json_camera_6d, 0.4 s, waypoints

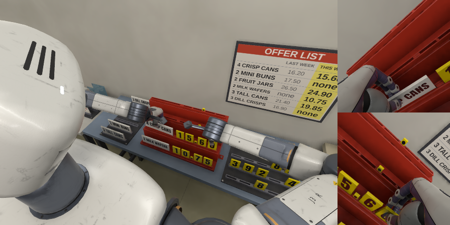R 195 129 785, 9 73 67, 37 -65 66, 2, tips 15 35 124, 24 54 126, 6 52 125, -10 42 59, -22 40 54. L -52 61 882, 7 66 74, -41 70 -59, 1, tips 15 -39 124, 24 -54 126, 7 -55 125, -11 -43 56, -22 -42 51. Base. Camera 1571, -8 -73 -67
{"right": {"position": [0.195, 0.129, 0.785], "rotation": [-0.926, -0.190, 0.327, 0.368, -0.652, 0.663], "gripper": 0.002, "thumb": [0.015, 0.035, 0.124], "index": [0.024, 0.054, 0.126], "middle": [0.006, 0.052, 0.125], "ring": [-0.010, 0.042, 0.059], "little": [-0.022, 0.040, 0.054]}, "left": {"position": [-0.052, 0.061, 0.882], "rotation": [0.911, 0.265, -0.318, -0.408, 0.699, -0.587], "gripper": 0.001, "thumb": [0.015, -0.039, 0.124], "index": [0.024, -0.054, 0.126], "middle": [0.007, -0.055, 0.125], "ring": [-0.011, -0.043, 0.056], "little": [-0.022, -0.042, 0.051]}, "base": [0.000, 0.000, 0.000]}

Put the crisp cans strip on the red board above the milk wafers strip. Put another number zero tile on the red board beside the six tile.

{"right": {"position": [0.195, 0.130, 0.785], "rotation": [-0.926, -0.191, 0.327, 0.368, -0.652, 0.662], "gripper": 0.000, "thumb": [0.014, 0.041, 0.123], "index": [0.023, 0.051, 0.124], "middle": [0.006, 0.049, 0.124], "ring": [-0.010, 0.041, 0.060], "little": [-0.021, 0.040, 0.054]}, "left": {"position": [-0.053, 0.065, 0.888], "rotation": [0.909, 0.237, -0.344, -0.405, 0.704, -0.584], "gripper": 0.000, "thumb": [0.017, -0.056, 0.117], "index": [0.022, -0.046, 0.122], "middle": [0.006, -0.047, 0.121], "ring": [-0.010, -0.043, 0.056], "little": [-0.021, -0.042, 0.051]}, "base": [0.000, 0.000, 0.000]}
